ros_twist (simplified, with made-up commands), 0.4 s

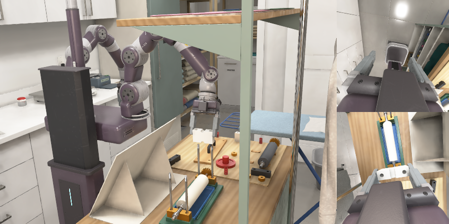R 1 -538 244, -40 -4 -92, -6 100 -2, 79. L 444 134 178, 0 0 -100, 0 -100 0, 94. Base. Camera -1117 -1024 693, 83 47 -28, 48 -88 -5

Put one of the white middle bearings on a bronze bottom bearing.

right_twist: {linear: {x: -0.001, y: -0.013, z: -0.030}, angular: {x: 0.02, y: 0.02, z: 0.00}}
right_gripper: {position: 0.069}
left_twist: {linear: {x: 0.000, y: 0.000, z: 0.000}, angular: {x: 0.00, y: 0.00, z: 0.00}}
left_gripper: {position: 0.094}
cmd_vel: {linear: {x: 0.000, y: 0.000}, angular: {z: 0.000}}
